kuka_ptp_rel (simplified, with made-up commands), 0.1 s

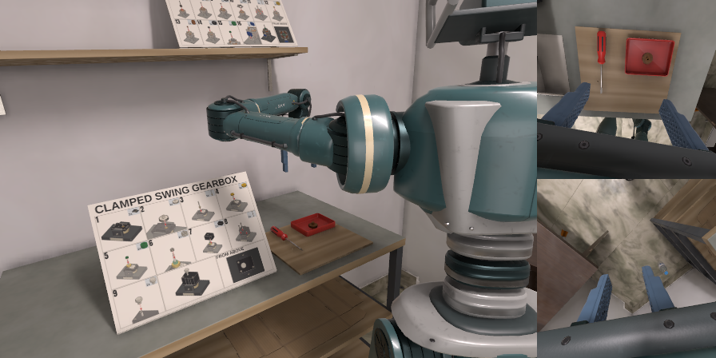R joints 103 57 -107 120 -87 81 -119, 391 -229 179, 0 0 -100, -1 100 0, 41. L joints 103 60 -96 101 -83 94 65, 457 308 251, 1 1 -100, 41 -91 0, 90. Torso joints 484. Base. Camera -549 346 530, 95 6 -30, 5 -100 -6

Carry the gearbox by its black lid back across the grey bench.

L: PTP_REL {A1 -0.10, A2 0.13, A3 -0.05, A4 -0.04, A5 -0.10, A6 -0.10, A7 -0.17}
